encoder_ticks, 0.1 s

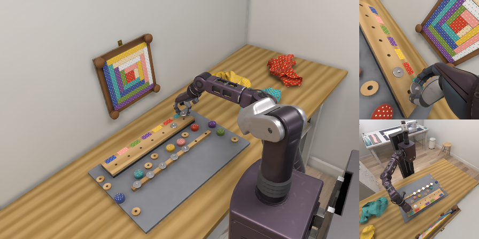R joints 68 63 -60 64 85 -57 -14, 583 -438 75, 2 0 -100, 99 17 2, 27, tips 13 18 104, 20 58 105, 5 58 105, -8 34 50, -18 34 45. Torso joints 595. Base. Camera -37 399 881, 47 -62 -63, -83 -55 -9
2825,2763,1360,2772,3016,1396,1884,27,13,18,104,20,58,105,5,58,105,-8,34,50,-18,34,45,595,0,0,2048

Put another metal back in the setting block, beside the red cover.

2808,2756,1361,2760,3019,1414,1875,12,14,25,103,19,55,105,5,55,104,-8,35,50,-18,34,45,595,0,0,2048
